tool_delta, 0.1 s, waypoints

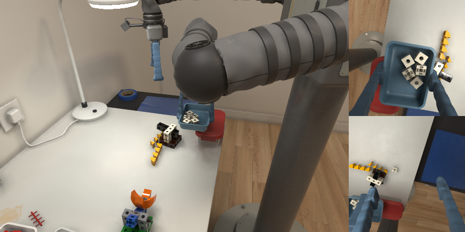R -72 329 820, 0 100 0, -16 0 99, 124. L 60 427 660, -4 98 -17, -98 0 22, 89. Camera 553, -1 54 84, 100 2 0

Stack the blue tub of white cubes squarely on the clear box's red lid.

R500500500 L461469496501499501494
